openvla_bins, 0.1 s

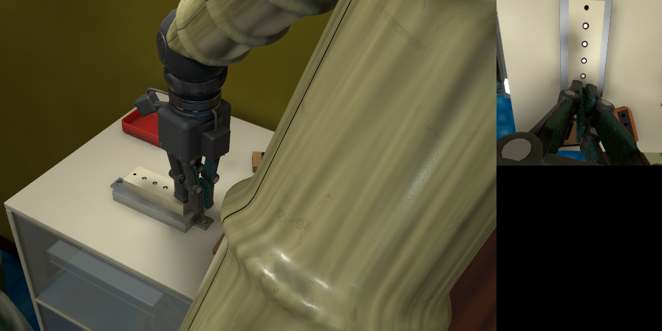R -76 39 760, -7 77 63, 68 -43 60, 5. Camera 1446, 7 -78 -63

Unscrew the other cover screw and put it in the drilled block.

129 127 130 130 95 100 0
